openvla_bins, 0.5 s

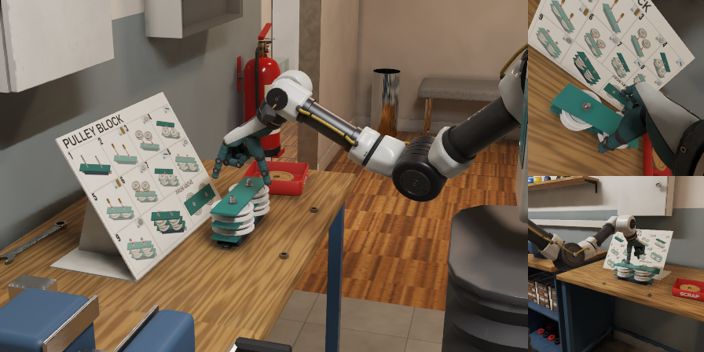R -49 2 1564, -1 94 34, -95 -11 28, 72, tips 15 -12 123, 15 106 124, 6 44 79, -10 40 66, -21 39 60. Base. Camera 1485, 0 -95 -33

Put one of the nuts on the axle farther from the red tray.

130 123 122 128 125 127 141 128 138 129 128 117 129 128 128 125 128 128 128 128 128 128 128 128 128
